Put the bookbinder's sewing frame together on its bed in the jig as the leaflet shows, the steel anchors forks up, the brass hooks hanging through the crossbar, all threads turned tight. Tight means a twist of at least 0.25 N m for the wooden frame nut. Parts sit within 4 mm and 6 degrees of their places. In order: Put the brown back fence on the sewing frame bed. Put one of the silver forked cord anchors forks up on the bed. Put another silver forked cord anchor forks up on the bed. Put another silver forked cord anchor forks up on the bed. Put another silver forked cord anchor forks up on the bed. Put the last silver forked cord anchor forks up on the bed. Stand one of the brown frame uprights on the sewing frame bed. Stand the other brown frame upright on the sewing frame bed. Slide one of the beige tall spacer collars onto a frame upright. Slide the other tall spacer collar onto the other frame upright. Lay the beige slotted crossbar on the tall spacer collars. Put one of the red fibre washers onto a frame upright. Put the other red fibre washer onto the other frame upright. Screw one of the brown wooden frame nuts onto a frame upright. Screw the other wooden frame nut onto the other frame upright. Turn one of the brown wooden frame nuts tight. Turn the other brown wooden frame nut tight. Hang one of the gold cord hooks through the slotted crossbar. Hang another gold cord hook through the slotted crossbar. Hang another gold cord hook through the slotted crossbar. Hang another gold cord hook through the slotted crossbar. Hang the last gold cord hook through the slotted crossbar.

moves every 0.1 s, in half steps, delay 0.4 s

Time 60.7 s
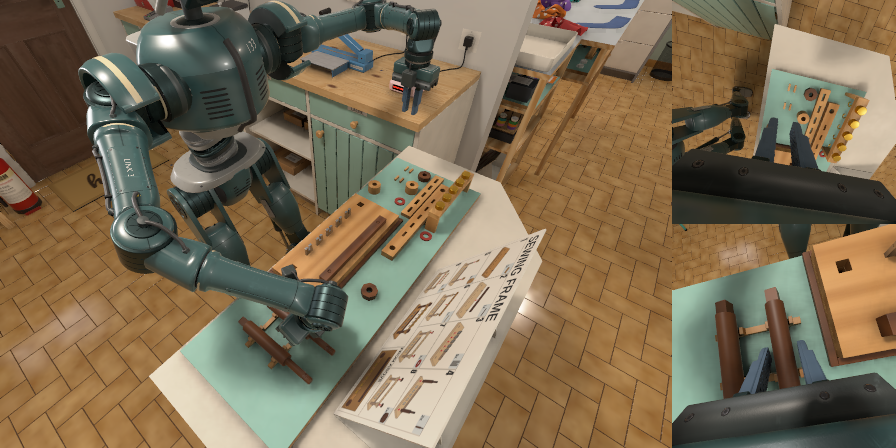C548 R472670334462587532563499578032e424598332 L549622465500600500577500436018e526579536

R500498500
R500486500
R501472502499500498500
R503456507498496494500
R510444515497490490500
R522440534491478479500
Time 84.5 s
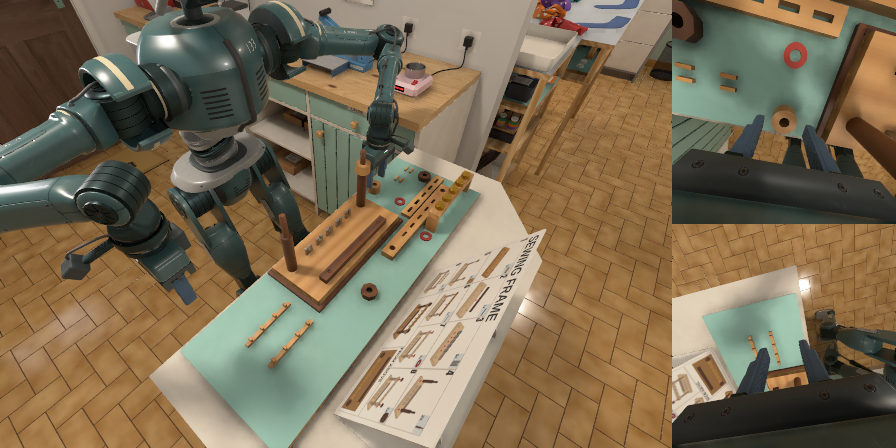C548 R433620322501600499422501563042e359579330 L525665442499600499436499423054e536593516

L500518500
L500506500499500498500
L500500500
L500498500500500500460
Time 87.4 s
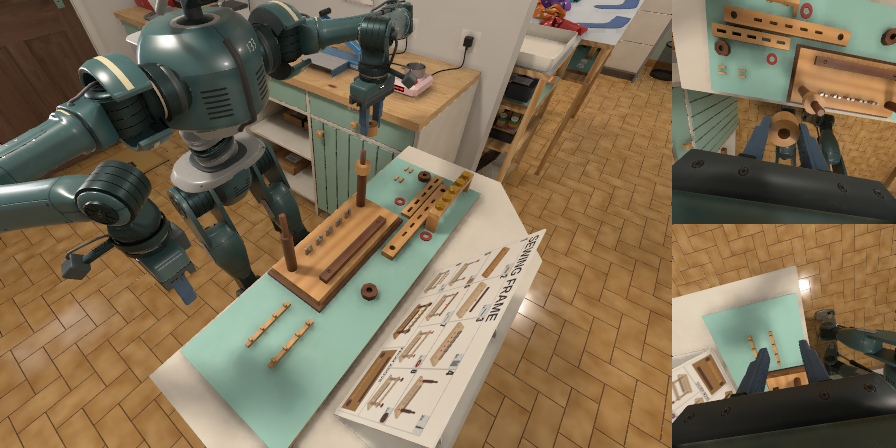C548 R433620322501600499422501563042e359579330 L516615431500600499431499428036e540574501

L438498416499516498500
L437498415498518501500e464490401
L439498415498518501500e460486412
L439498415497516500500
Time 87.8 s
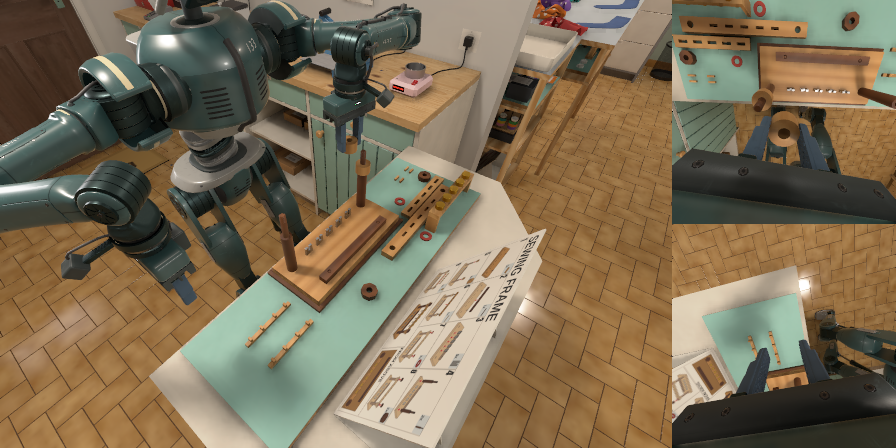C548 R433620322501600499422501563042e359579330 L502615412499600500422499437036e540572476

L441498417499516498500
L441498417500516500500
L442498418498516501500
L449500428497514500500
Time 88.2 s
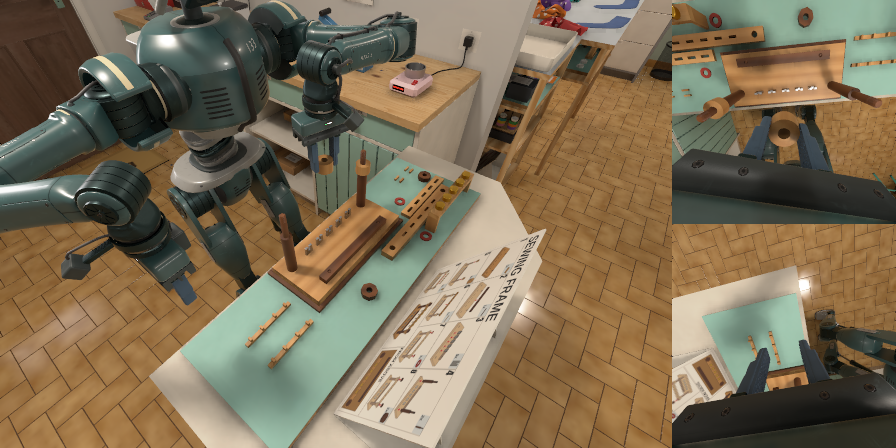C548 R433620322501600499422501563042e359579330 L488614393499600500414499448036e532570454

L459506443497512500500
L478518466498508501500
L494526487e491504492
L500518497e499500498
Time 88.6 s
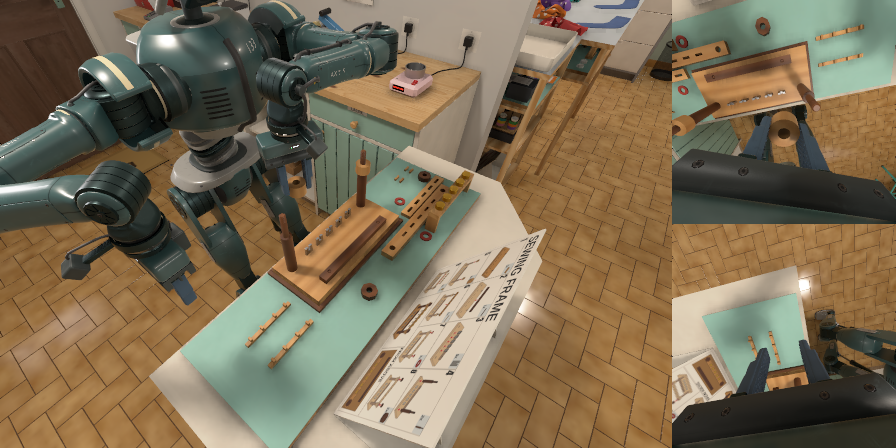C548 R433620322501600499422501563042e359579330 L474614375499600500409499459036e518569435

Le502504499
L500500500
hold
hold
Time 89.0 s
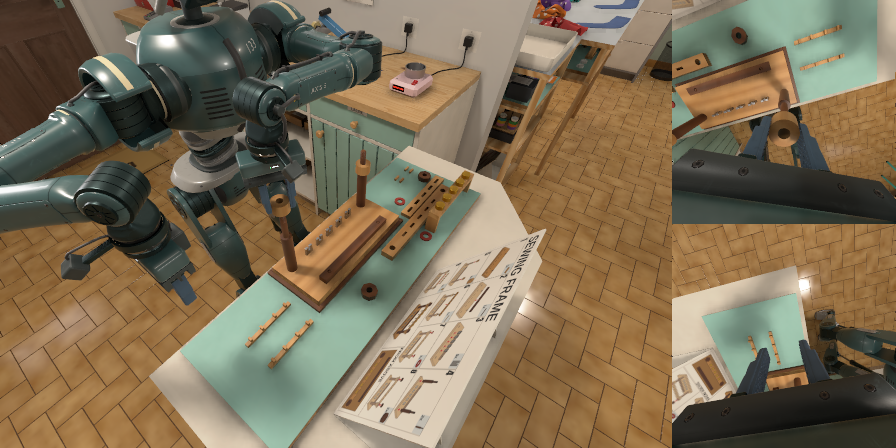C548 R433620322501600499422501563042e359579330 L468617366499600500406499465036e511570429

L502506499
L502512499
L500516500
L500520500
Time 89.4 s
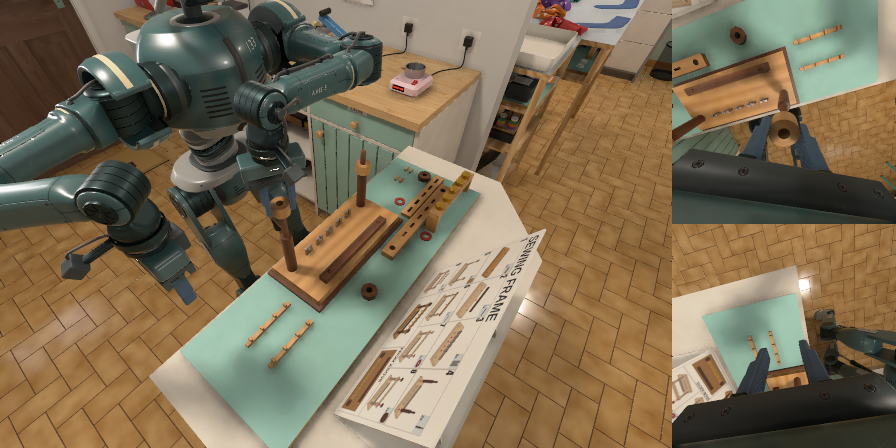C548 R433620322501600499422501563042e359579330 L468618366499600499406499465036e511571429

L500528500
L500536500
L500542500
L500544500
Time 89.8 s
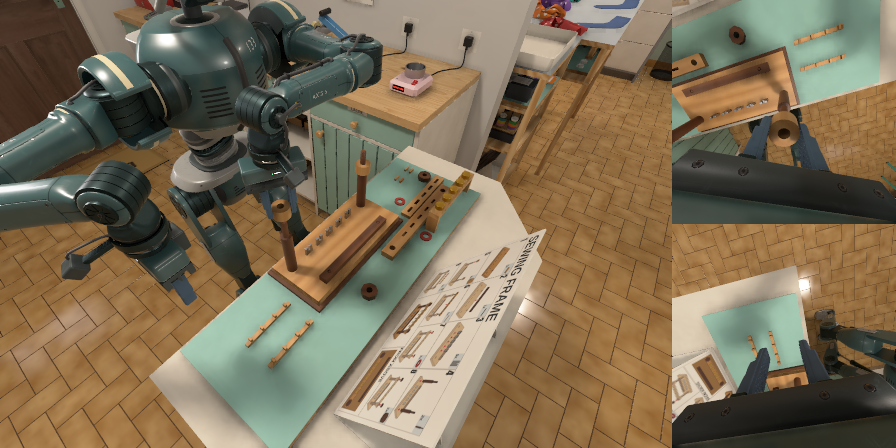C548 R433620322501600500422501563042e359579330 L468620366499600499406499465036e511572429

L500540500
L500532500
L500524500e500506497
L500516500
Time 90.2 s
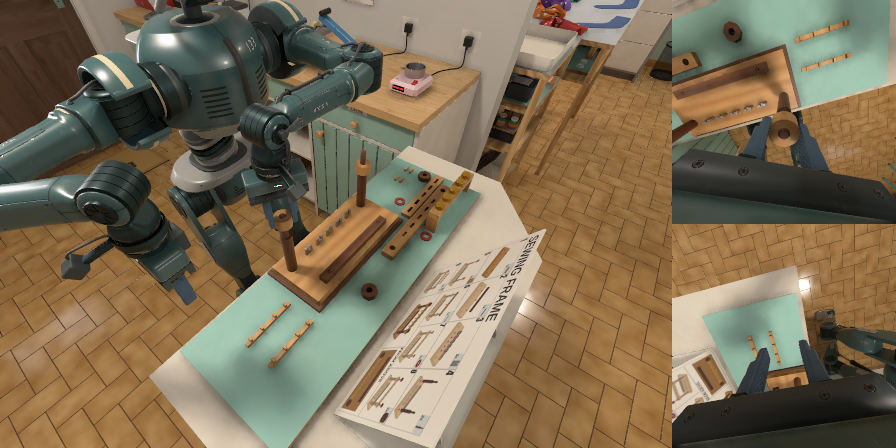C548 R433620322501600499422501563042e359579330 L468628366499600499406499465036e512576429

hold
hold
L500506500502500499500
hold
